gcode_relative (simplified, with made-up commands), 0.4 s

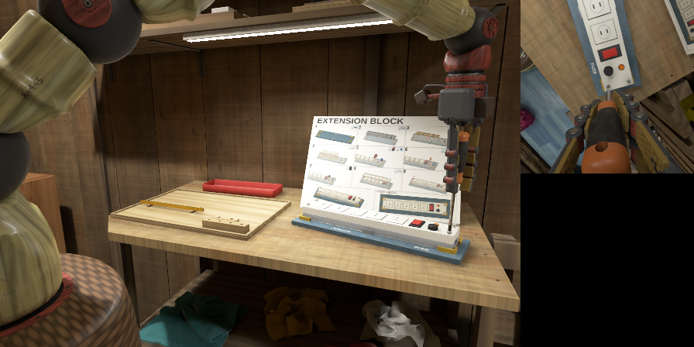R 706 -384 958, 0 0 -100, 98 -20 0, 26. Base. Camera -48 -530 1130, 74 64 -21, 65 -76 -2

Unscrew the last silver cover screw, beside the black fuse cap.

G91 G1 X4.3 Y-0.8 Z0.0 A0.1 B0.2 C50.0 S0.0
